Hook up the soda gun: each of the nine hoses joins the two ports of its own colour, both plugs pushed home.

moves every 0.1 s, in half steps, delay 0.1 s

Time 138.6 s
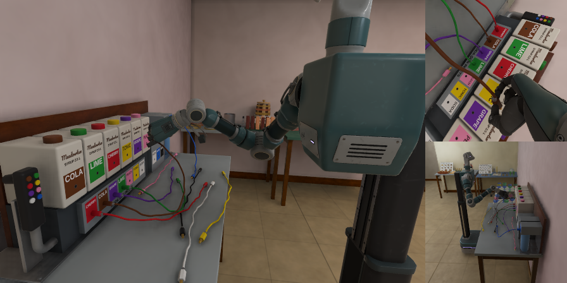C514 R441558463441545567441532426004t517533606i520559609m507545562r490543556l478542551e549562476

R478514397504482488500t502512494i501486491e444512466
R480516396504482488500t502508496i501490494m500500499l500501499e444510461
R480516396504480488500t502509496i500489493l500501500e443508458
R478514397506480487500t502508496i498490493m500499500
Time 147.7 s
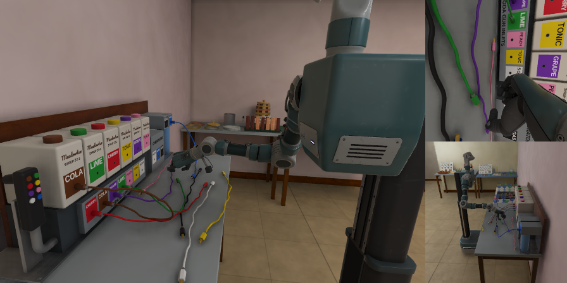C514 R461607514471572563408499460017t517524607i517569607m507544574r490540566l479539559e575568473

R503540501490502495500
R503546503490502495500
R503542501493500498500
R502534499497500499500e491506493
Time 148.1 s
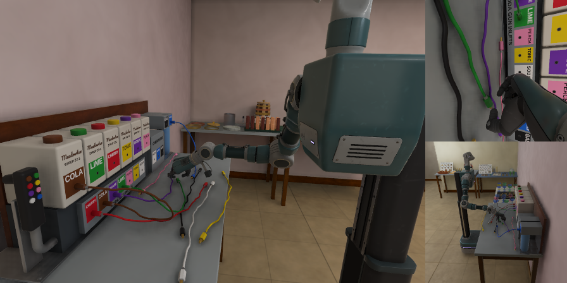C514 R461616515474577559408499461017t517524607i517569607m507544574r490540566l479539559e573568474

R501522497
R501514497
hold
R503502497
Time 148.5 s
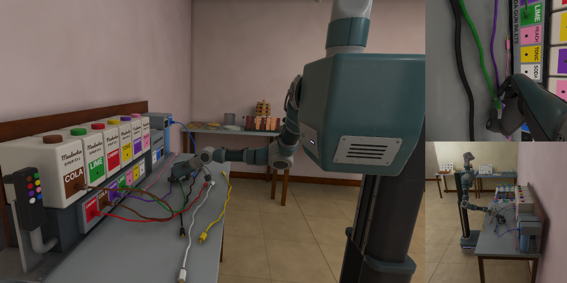C514 R461620515474577559408499461017t517524607i517569607m507544574r490540566l479539559e572569472

hold
hold
Ri500500501
hold
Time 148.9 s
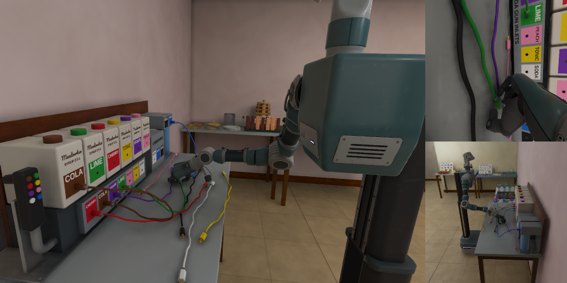C514 R462620515474577559408499461017t517524607i517569607m507544574r490540566l479539559e572569472

Rt500504500i500497501
R501500497t500505500i500495500
R501502497i501494500
Ri501494500
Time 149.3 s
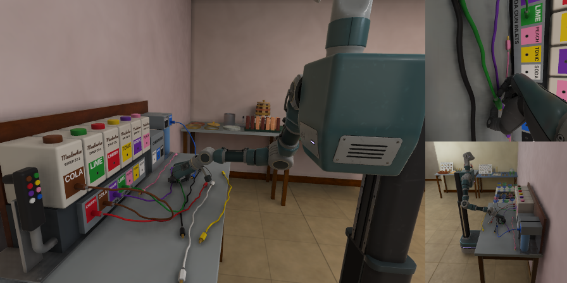C514 R461620515474577559408499461011t517529607i517566608m507544574r490540566l479539559e572569472

Rt500501500i501494500
Rt500502500i501494499
Rt500502500i501493499
Rt500503500i501494499
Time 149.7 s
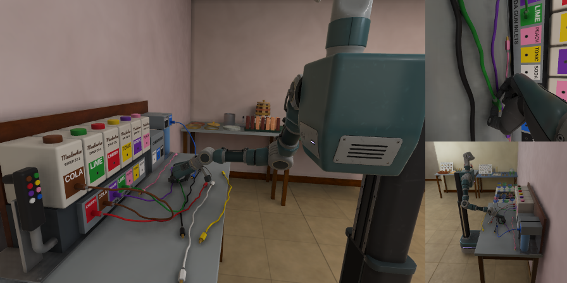C514 R461620515474577558408498461007t517531607i518562609m507544574r490540566l479539559e572569472

Rt500500499i500498498
Rt501508496i502490494m500500498r500500499l500501499
Rt502516491i503483489m500500497r500500497l501500497
Rt503520489i505480488m500500497l501500497
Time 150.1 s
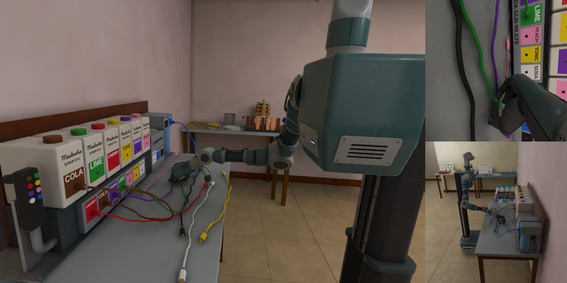C514 R461620515474577559408498461004t517533606i519560607m507544572r490540565l479539558e572569472

Ri503480488m500500497r500500497l501500497
Rm500500497r500500497l501500497
Rm500500497r500500497
Rt502519489m500500497r500500497l500500498
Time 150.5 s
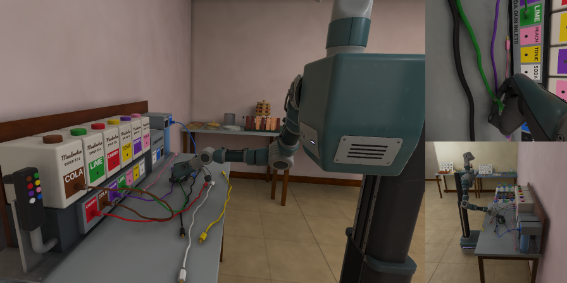C514 R461620515474577558408498461003t518534606i519559607m507544568r490540561l480539554e572569472

Ri504480488m500500497r500501497l500500498
R504500499
R504486499m500500497r500501498l500501499
R502468499
